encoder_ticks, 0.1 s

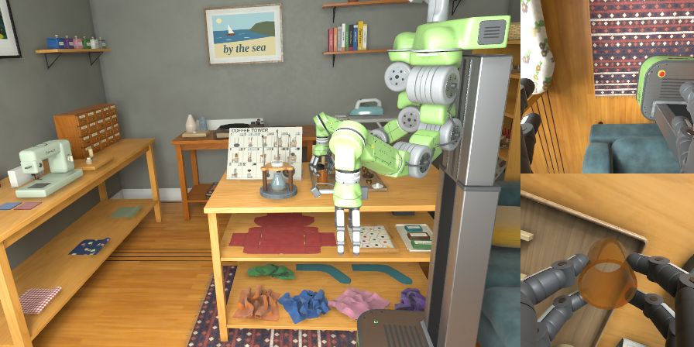R joints 37 -20 61 64 130 133 68, 377 -434 97, 0 0 -100, 90 44 0, 33, tips 19 -24 146, 18 25 146, -18 25 146, -18 -24 146. L joints 48 -25 85 57 72 -161 114, 325 476 218, 1 0 -100, 0 -100 0, 126, tips 18 74 147, 18 -74 147, -18 -74 147, -18 74 147. Torso joints 754. Base. Camera 394 1386 685, 15 -94 -31, -99 -14 -5
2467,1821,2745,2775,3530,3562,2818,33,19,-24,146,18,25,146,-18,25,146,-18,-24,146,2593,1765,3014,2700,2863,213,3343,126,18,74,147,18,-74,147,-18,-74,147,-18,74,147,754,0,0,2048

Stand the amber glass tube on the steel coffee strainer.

2442,1888,2786,2705,3480,3634,2781,18,18,-2,138,18,-5,134,-18,-4,134,-18,4,134,2593,1765,3013,2699,2863,213,3343,126,18,74,147,18,-74,147,-18,-74,147,-18,74,147,754,0,0,2048
